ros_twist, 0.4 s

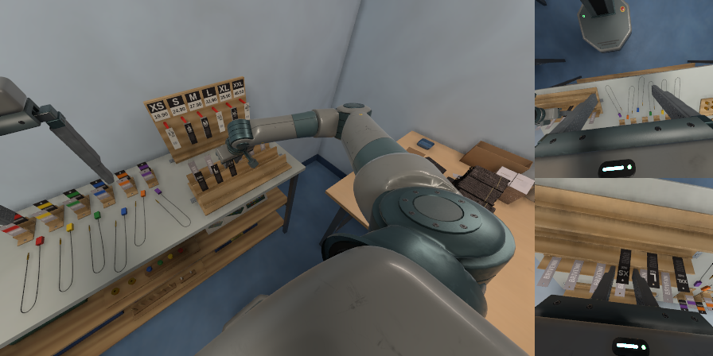R 651 -250 88, 51 -1 -86, 1 100 0, 39. L 473 131 373, 0 0 -100, 0 100 0, 128. Base. Camera 118 -47 619, 53 -39 -75, -60 -80 0

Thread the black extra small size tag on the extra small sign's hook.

right_twist: {linear: {x: 0.003, y: 0.001, z: 0.015}, angular: {x: 0.00, y: 0.01, z: 0.00}}
right_gripper: {position: 0.024}
left_twist: {linear: {x: 0.000, y: 0.000, z: 0.000}, angular: {x: 0.00, y: 0.00, z: 0.00}}
left_gripper: {position: 0.128}
cmd_vel: {linear: {x: 0.000, y: 0.000}, angular: {z: 0.000}}
